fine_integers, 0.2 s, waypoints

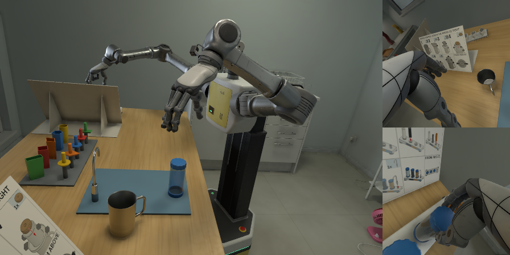R 696 -482 177, -1 1 -100, 100 5 -1, 49, tips 13 20 134, 26 84 136, 7 84 135, -11 44 64. L 609 571 366, 0 0 -100, -91 -42 0, 104, tips 9 10 133, 25 -112 135, 6 -113 135, -11 -113 131. Base. Camera 882 1124 601, -44 -81 -39, -90 43 10
69627,-48167,17660,-21551,-22688,50,4865,1348,1953,13404,2592,8443,13562,676,8432,13543,-1082,4441,6357,60938,57072,36568,26483,-16870,6,10370,876,996,13308,2487,-11245,13485,649,-11257,13531,-1133,-11315,13132,0,0,0

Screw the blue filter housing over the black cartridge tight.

69638,-48121,17565,-26132,-17332,-3,3388,1411,3458,13167,2479,7403,13436,676,7406,13318,-1080,4491,6162,60917,57078,36588,26485,-16871,5,10370,876,996,13308,2487,-11245,13485,649,-11257,13531,-1133,-11315,13132,-5,2,-1
